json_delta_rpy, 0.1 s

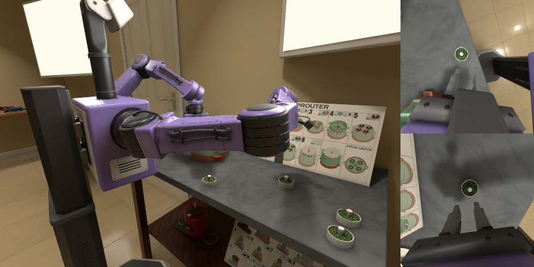R 520 -362 102, 1 -1 -100, -87 -49 0, 32. L 316 -144 142, -14 -29 -95, -93 37 2, 32. Base. Camera -106 -715 396, 58 76 -28, 79 -61 -4

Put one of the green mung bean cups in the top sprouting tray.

{"right": {"position": {"x": 0.6, "y": -5.1, "z": -5.1}}, "left": {"position": {"x": -0.2, "y": -11.0, "z": -12.6}, "rotation": {"roll": -0.3, "pitch": 0.1, "yaw": -1.4}}}
